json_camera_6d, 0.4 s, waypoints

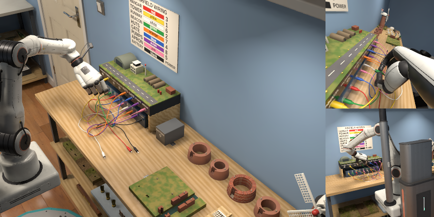R -304 -80 1904, 33 68 65, 56 42 -72, 0, tips 24 52 154, 26 78 156, 10 64 89, -14 61 80, -31 59 72. Base. Camera 1181, 0 -81 -59
{"arm": {"position": [-0.304, -0.080, 1.904], "rotation": [0.762, -0.599, 0.244, 0.559, 0.419, -0.716], "gripper": 0.000, "thumb": [0.024, 0.052, 0.154], "index": [0.026, 0.078, 0.156], "middle": [0.010, 0.064, 0.089], "ring": [-0.014, 0.061, 0.080], "little": [-0.031, 0.059, 0.072]}, "base": [0.000, 0.000, 0.000]}

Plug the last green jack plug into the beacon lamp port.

{"arm": {"position": [-0.288, -0.079, 1.920], "rotation": [0.738, -0.627, 0.250, 0.588, 0.415, -0.694], "gripper": 0.000, "thumb": [0.025, 0.060, 0.151], "index": [0.028, 0.069, 0.152], "middle": [0.010, 0.063, 0.089], "ring": [-0.014, 0.062, 0.079], "little": [-0.030, 0.058, 0.073]}, "base": [0.000, 0.000, 0.000]}
